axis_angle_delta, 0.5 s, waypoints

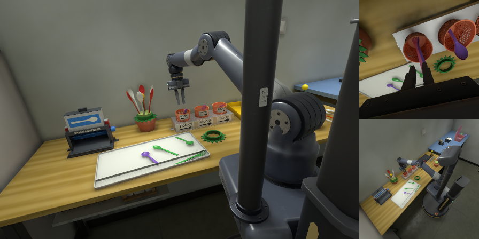R 587 279 158, -24 -7 -97, 21 -98 1, 17. Base. Camera -375 298 468, 92 0 -39, -4 -99 -9

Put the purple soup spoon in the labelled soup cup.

position: -8.5 3.5 1.1; rotation: 0.06 -0.97 0.22 19.1
